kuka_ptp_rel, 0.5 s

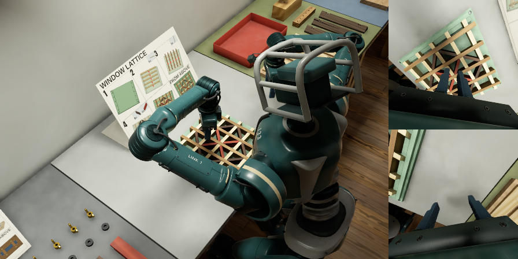R joints 129 86 -109 139 -73 101 13, 275 -310 101, 0 0 -100, 66 -75 0, 70. L joints 122 24 -101 118 -63 79 133, 326 38 119, 0 0 -100, 70 -72 1, 19. Torso joints 248. Base. Camera -211 802 1161, 41 -53 -74, -80 -60 -1

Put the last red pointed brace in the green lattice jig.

R: PTP_REL {A1 -0.05, A2 -0.01, A3 -0.05, A4 0.00, A5 -0.07, A6 -0.06, A7 -0.01}
L: PTP_REL {A1 5.26, A2 5.77, A3 3.77, A4 -0.91, A5 6.70, A6 6.97, A7 -4.33}
L: GRIP(69.5)
